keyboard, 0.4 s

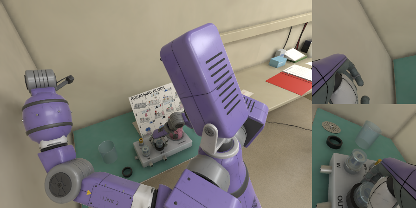R -32 831 674, 2 100 -1, -99 2 16, 51, tips 14 15 124, 24 82 126, 6 81 125, -10 41 57. L -426 425 510, 0 100 1, 82 0 -57, 12, tips 17 -28 106, 17 -66 108, 6 -43 74, -10 -41 66. Base. Camera 910, -4 61 79, 100 7 0

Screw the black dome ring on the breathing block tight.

R> a1 e44 x15 thumb 1 -3 1 index 0 1 0 middle 0 2 1 ring -1 1 -1
